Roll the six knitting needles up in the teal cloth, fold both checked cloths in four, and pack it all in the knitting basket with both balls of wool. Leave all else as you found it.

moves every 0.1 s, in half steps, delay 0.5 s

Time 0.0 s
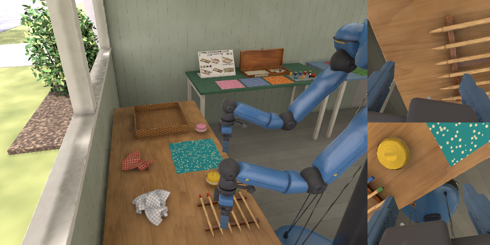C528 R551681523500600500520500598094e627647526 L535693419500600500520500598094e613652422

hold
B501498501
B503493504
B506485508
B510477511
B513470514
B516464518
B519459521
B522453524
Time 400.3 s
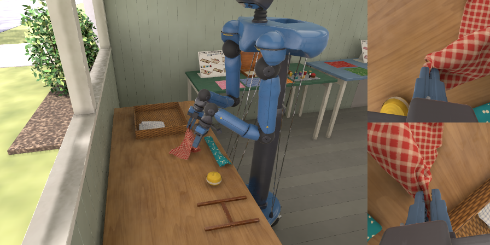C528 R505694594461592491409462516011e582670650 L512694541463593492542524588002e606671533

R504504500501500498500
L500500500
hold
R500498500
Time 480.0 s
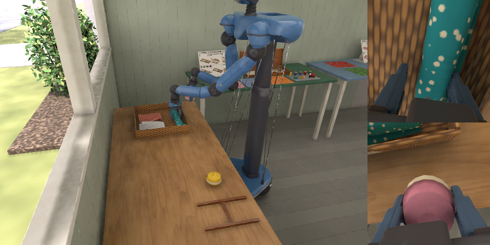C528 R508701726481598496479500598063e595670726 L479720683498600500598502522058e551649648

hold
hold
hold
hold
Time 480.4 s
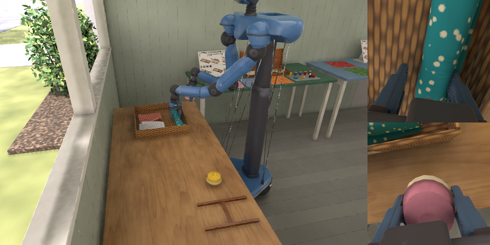C528 R508701726481598496479500598063e595670726 L479720683498600500598502522058e551649648

hold
L500488500
L500476500
L503466499
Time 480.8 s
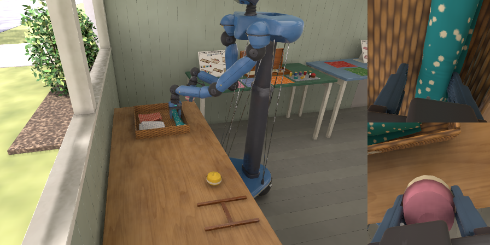C528 R508701726481598496479500598063e595670726 L479720683498600500598502522058e551649648

L503458499
L500456500
L500458500
L500464500
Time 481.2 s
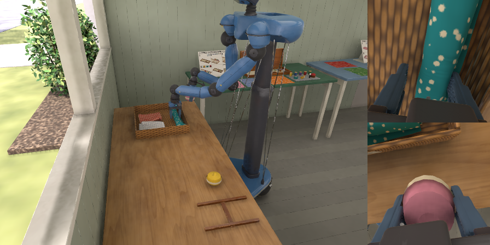C528 R508701726481598496479500598063e595670726 L479719683498600500598502522058e551649647

L500474500
L500486500
hold
hold
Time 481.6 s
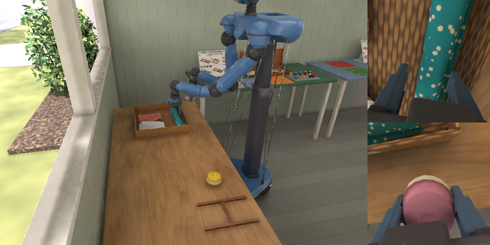C528 R508701726481598496479500598063e595670726 L479711683498600500598502522058e552650647

hold
hold
hold
R498496499 L505484484499496502503
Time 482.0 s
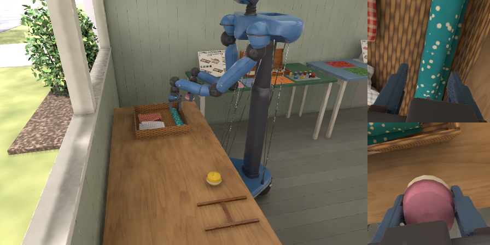C528 R508701726481598496479500598063e595670726 L479705683498600500598502522058e552650647

R494494498 L510470466498490506504
R492494497 L514466452499486509500
R492494495 L517470444499484509500
R487494494 L519480441498484506500
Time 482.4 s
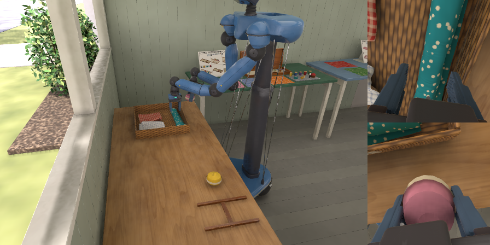C528 R508701726481598496479500598063e595670726 L479705683498600500598502522058e552650647

R484494495 L520492436501482503504
R483496494 L520496432502482501500
R481496493501500498500 L522496429502482501500
R478496490 L524496425501480503500
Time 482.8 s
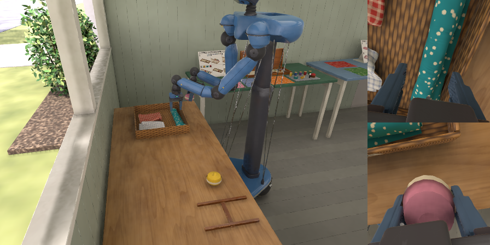C528 R507700725481598496479500598063e593670726 L481700677494600499596506528062e556654643

R476496489 L524498423501480503504
R476496489 L526498419502480501500
R474498488499500497500 L525498416502480501500
R472496489 L526498415500480500500
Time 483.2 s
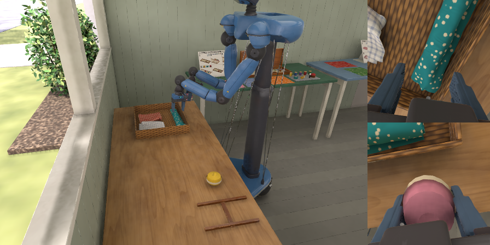C528 R504699724481598496479500598063e589671726 L486697663491600499591509541066e563660636

R472496489 L526498415500480500504
R473498487501500498500 L526498412502478501500
R471498486 L528498413502478501500
R471496486501500498500 L528500413501480503500
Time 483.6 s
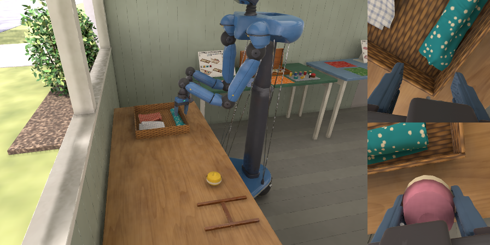C528 R499699722482598497479500598063e583671726 L491696645489599499583510554070e571665629

R474498488 L525500414501480503504
R473498490499500497500 L526500415502478501500
R473498490 L525498416500480500500
R474500488501500498500 L524500418500480500500
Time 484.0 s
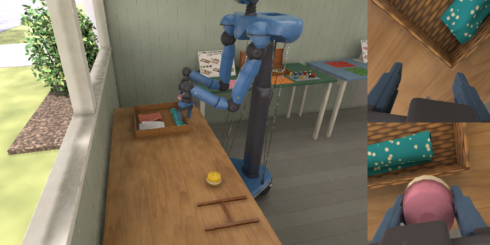C528 R492698719484599497479500598063e575671726 L497695626488599499573510567074e578667622

R476500489501500498500 L523500420498480499504
R476500489499500497500 L526502419499480497500
R475500487499500497500 L526502419499480497500
R474502485501500498500 L524502418499480497500
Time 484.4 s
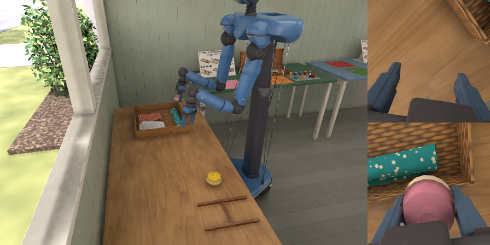C528 R486698716486599497479500598063e568670725 L503695607487599499561509579078e584669618

R473504487502500497500 L524502418499480497503
R474502488 L524502418499480497500
R474504488499500497500 L524504418499478497500
R474504488499500497500 L526504419499478497500
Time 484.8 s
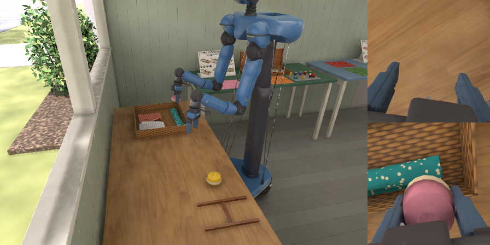C528 R480698714488599497479500598063e562669724 L509696588488599497549508587082e585669614

R475504487500500496500 L525504421499480497504
R477506488 L523504420499480497500
R478506490501500498500 L525506421499480497500
R480506490502500497500 L525506421501480498500
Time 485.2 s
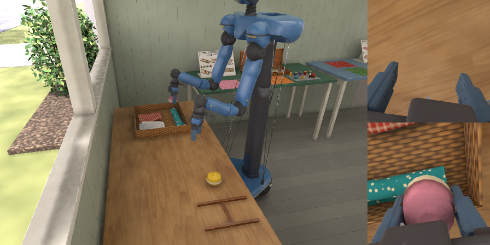C528 R474699711490599498479499598063e555667722 L515696570490599496535507594085e584668610

R482506491500500496500 L525506421501480498503
R484508492 L524506423498480499500
R484510492499500497500 L523506424499480497500
R485516493 L525512421502480497500
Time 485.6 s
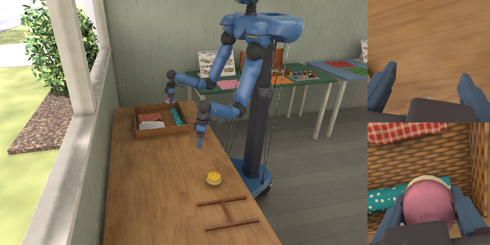C528 R469700708493600499479500598063e548665721 L520697552493600495519506598089e582667603

R486520496501500498500 L527522417505480496500
R489528495502500497500 L527530417505480496500
R490532493500500496500 L526534419504480498500
R493528496 L522530433504482498500
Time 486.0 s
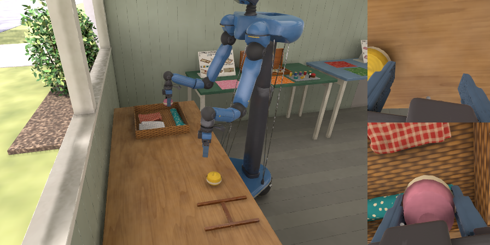C528 R465702706496600499479500598063e544663720 L526699534495600495504505600092e580664594

R496520500 L514522452504488498500
R497510501500500500500 L508510477500494500500
hold
hold
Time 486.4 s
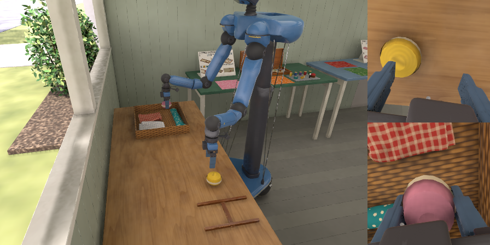C528 R461707705498600500479500598063e540661719 L531704516499600498488502599092e577658582

hold
R501508498 L498512499
R501518498 L498524499
R501522498 L498528499
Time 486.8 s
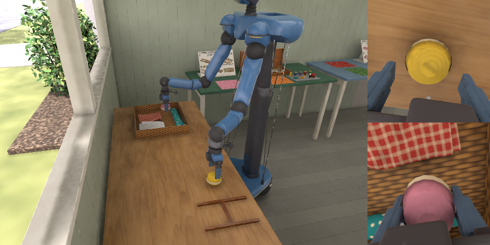C528 R460712704500600500479500598063e539661718 L535709505500600501479499598092e576653573

R500522500 L498532499
R500522500 L499532502
R500518500 L499532502
R500516500 L500532500
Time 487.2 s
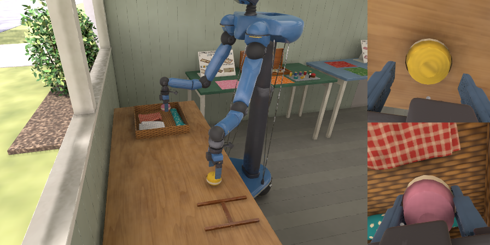C528 R460713704500600500479500598063e539661718 L535710505500600500478500598092e576653574

R500516500 L501530498
R500512500 L500524500
R500508500 L502516501
L502508501
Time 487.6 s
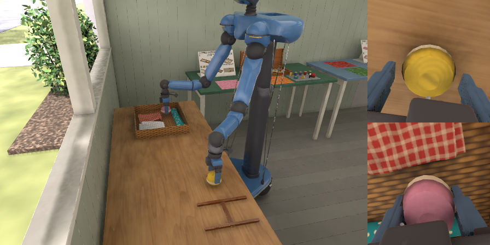C528 R460718704500600500479500598063e539661718 L535717505500600500478500598092e575653573

hold
hold
L500500500500500500497
L500500500500500500496
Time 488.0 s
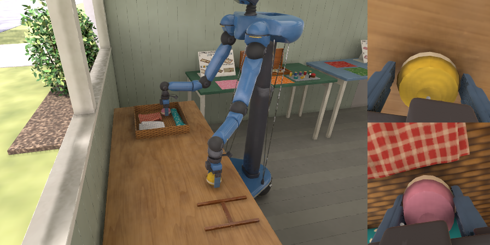C528 R460722704500600500479500598063e539661718 L535724505500600500478500598092e575652572

hold
R502500501
L502500501500500500497
R500500500
L500500500500500500497
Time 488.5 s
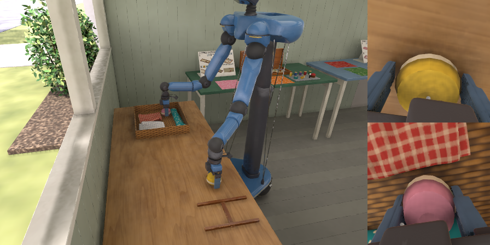C528 R460722704500600500479500598063e539661718 L535725505500600500478500598092e575652572

hold
L500498500500500500497
hold
L502500501500500500497
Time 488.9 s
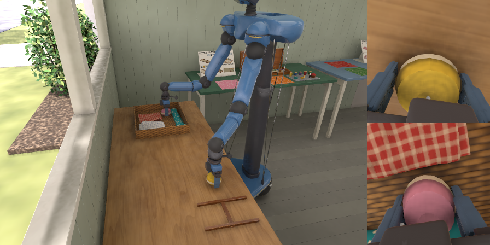C528 R460722704500600500479500598063e539661718 L535725505500600500479500598085e575652572

hold
hold
L500500500500500500497
hold
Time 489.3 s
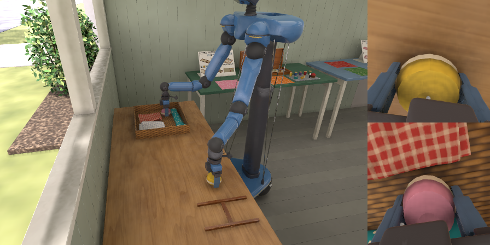C528 R460722704500600500479500598063e539661718 L535725505500600500479500598079e575652572

hold
R500500500
L500500500500500500497
R500500500 L500500500500500500496
L500500500500500500508
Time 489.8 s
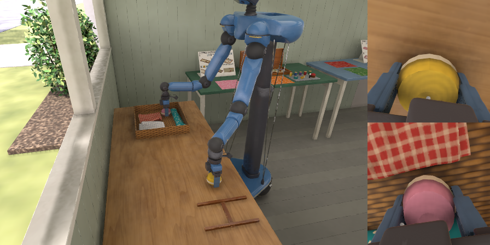C528 R460722704500600500479500598063e539661718 L535725505500600500479500598075e575652572

L500500500500500500508
hold
L500500500500500500508
hold
hold
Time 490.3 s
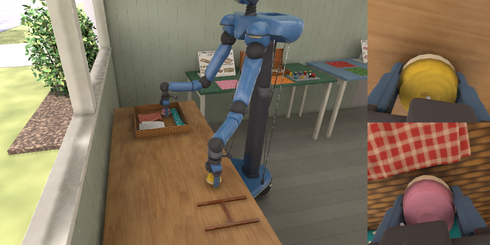C528 R460723704500600500479500598063e539661718 L535725505500600500479500598071e575652572

hold
R500500500500500500510
L500498500500500500508
R500498500500500500516
hold
R502500501500500500515
R502500501 L502500501500500500508
hold
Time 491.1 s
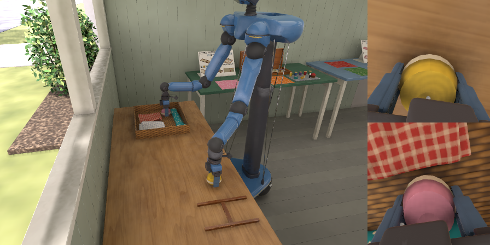C528 R460723704500600500479500598063e539661718 L535725505500600500479500598069e575652572

hold
L500498500
L500498500500500500508
hold
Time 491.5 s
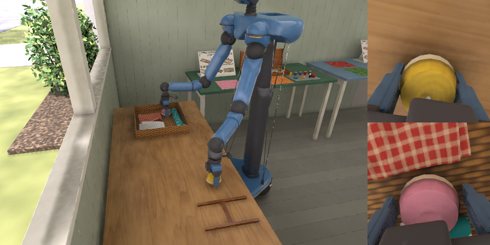C528 R460723704500600500479500598094e539661718 L535725505500600500479500598068e575652572

hold
R500484500 L498482503
R500468500 L495464508
R501458503 L493450515500500500508
R501452503 L491440518
R500450504 L489442521
R500456504 L488452523
R501464503 L486462529
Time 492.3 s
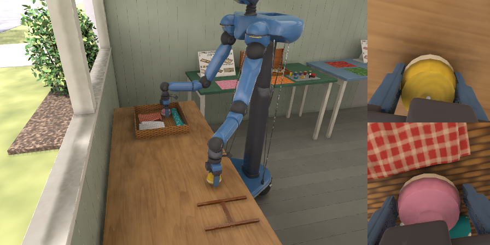C528 R460721704500600500479500598094e539661718 L534724505500600500479500598066e575652573

R502470504 L484470535
R506472506499500502500 L479474544501500503508
R507474507500500504500 L476474549
R509476508 L473476556501500503500
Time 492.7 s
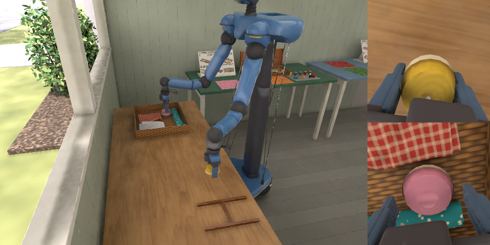C528 R460711704499600500479500598094e539661719 L532712509500600500479500598065e575654577

R512478508501500503500 L473478561500500504500
R513482509500500504500 L472484565
R512484510500500504500 L469486566501500503500
R512486510498500503500 L470490564501500503500
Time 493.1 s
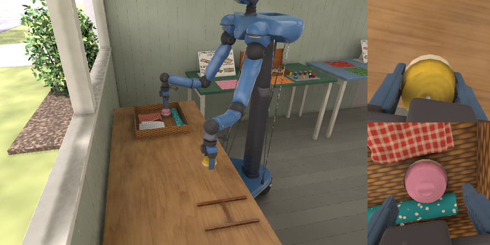C528 R461704705499600500479500598094e539661719 L528704517499600500479500598065e575657581

R514488511498500503500 L473494564
R514492511500500504500 L474496562
R515494514 L475498560
R516494515499500502500 L474500562
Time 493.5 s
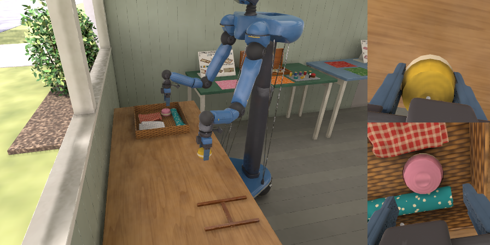C528 R463699707496600500479500598094e541662720 L522700530497600499478500598064e575661589

R517494518500500504500 L474500562
R519496519 L476500563
R519494522499500502500 L475498565
R523494524498500503500 L475498565
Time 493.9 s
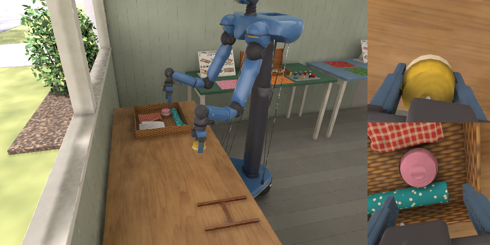C528 R466696709492600498479500598094e545664721 L516698544496600499478500598064e575663596

R523494524500500504500 L475498565
R524496525 L474498566
R525496528501500503500 L474500566
R525496528 L474500566
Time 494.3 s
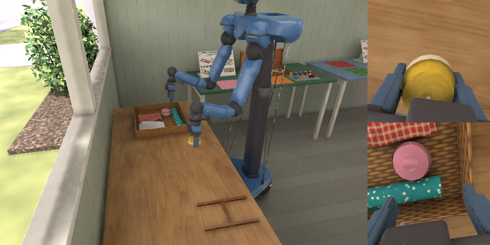C528 R470695713490599498479500598094e550666723 L510698558496600499478500598064e575664602

R525496528499500502500 L474498566
R525496531498500503500 L474498566
R525496531500500504500 L474500569
R527496529501500503500 L474500569
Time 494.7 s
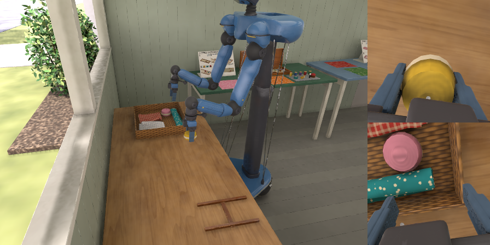C528 R474694719488599497479500598094e555668725 L504698573496600499478500598064e575665607

R527496529501500503500 L474498566
R525498531 L474498566
R527498532499500502500 L474498569
R525498531499500502500 L474500569
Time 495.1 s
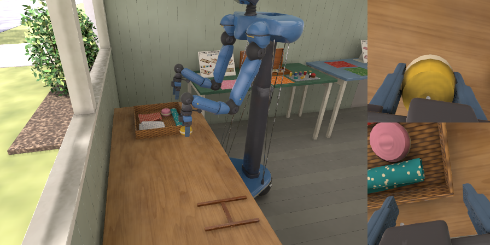C528 R480693725485599496479500598094e561669726 L498698588496600499478500598064e573665611

R527498529501500503500 L476498568
R527498529501500503500 L476498568
R525498528 L476498568
R523496527 L474498566
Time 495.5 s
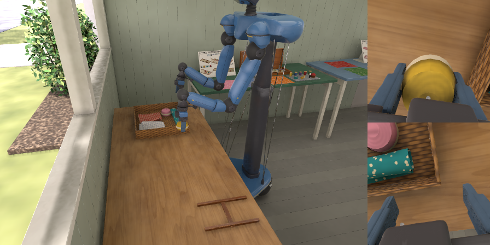C528 R486693732483598497479500598094e567670727 L492698603496600499478500598064e569664615

R523498524499500502500 L474500566
R523500524 L474498566
R521498523 L477498566
R519498522 L477498566
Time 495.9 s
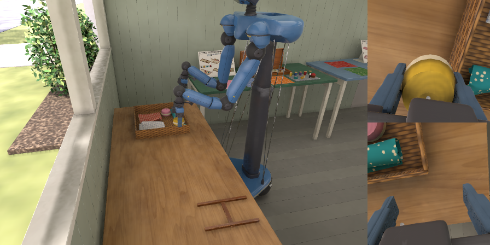C528 R492692739481598496479500598094e573671728 L486698618496600499478500598064e565663620

R520500520 L477498566
R519500519 L474502569
R517500518 L475508572
R518500516 L473516575501500498500
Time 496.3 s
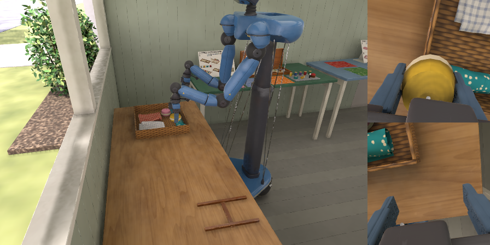C528 R497692744480598495479500598094e577671727 L480698633496600499478500598064e560660626

R518500516 L472522577502500497500
R517500518 L474524574502500497500
R515500514 L478524567502500497500
R512500510 L483518553
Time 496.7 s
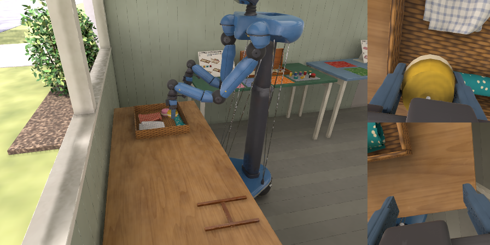C528 R501692749480598495479500598094e579671727 L475698648496600499478500598064e554655632

R509498508 L488512537501500498500
L495506518
hold
L500500500
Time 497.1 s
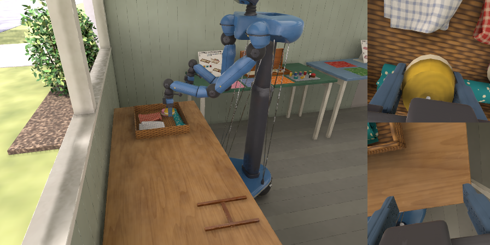C528 R505692753480598495479500598094e581671726 L469703665498600500478500598064e545647640

hold
L500498500
L500500500
L502510501
